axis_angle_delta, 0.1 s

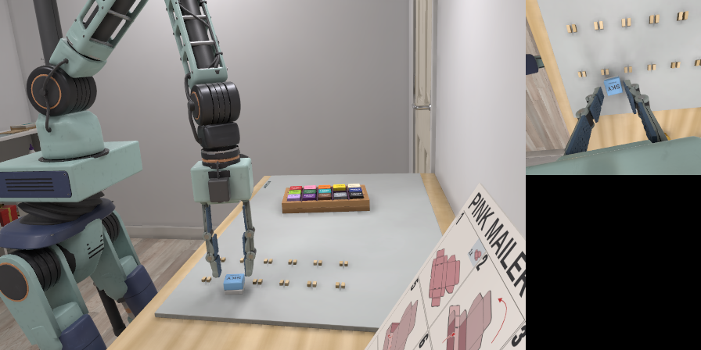R 444 -169 62, 0 -1 -100, 98 18 0, 44. Base. Camera 703 -858 401, -26 94 -24, 97 25 -8

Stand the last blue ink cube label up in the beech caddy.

position: 0.0 0.0 -0.9
base: 0.0 0.0 0.0
